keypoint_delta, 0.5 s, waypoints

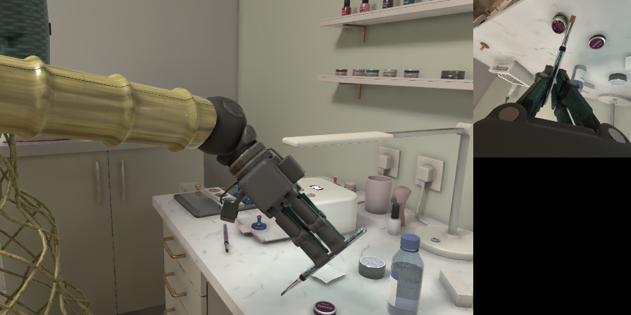R 128 244 531, 67 70 -25, 23 12 97, 9. Camera 394, 0 22 98, 100 -1 0

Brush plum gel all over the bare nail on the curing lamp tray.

R500502499504500507499498489
